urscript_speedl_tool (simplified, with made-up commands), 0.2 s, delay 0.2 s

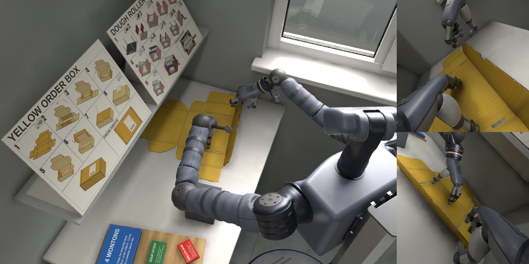R 191 1218 1185, -16 98 8, -99 -16 -5, 30, tips 15 16 107, 16 78 108, 6 44 75, -10 40 66, -21 39 60. L 53 1267 1064, 0 100 1, -25 1 -97, 96, tips 19 9 123, 21 -106 124, 8 -99 127, -13 -107 122, -28 -104 102. Base. Camera 1286, 0 76 65, 100 0 0

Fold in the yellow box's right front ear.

right: speedl(in_tool([-0.065, -0.138, -0.001, 0.44, -0.34, 0.22]), a=5)
right: rq_move(176)
right: set_thumb([0.000, 0.000, 0.000])
right: set_index([0.000, 0.000, 0.000])
right: set_middle([0.000, 0.000, 0.000])
right: set_ring([0.000, 0.000, 0.000])
right: set_little([0.000, 0.000, 0.000])
left: speedl(in_tool([0.130, -0.005, 0.011, -0.01, -0.23, 0.00]), a=5)
left: rq_move(2)
left: set_thumb([0.000, 0.000, 0.000])
left: set_index([0.000, 0.000, 0.000])
left: set_middle([-0.023, -0.028, -0.009])
left: set_ring([0.000, 0.000, 0.000])
left: set_little([0.000, 0.000, 0.000])
set_base([0.000, 0.000, 0.00])
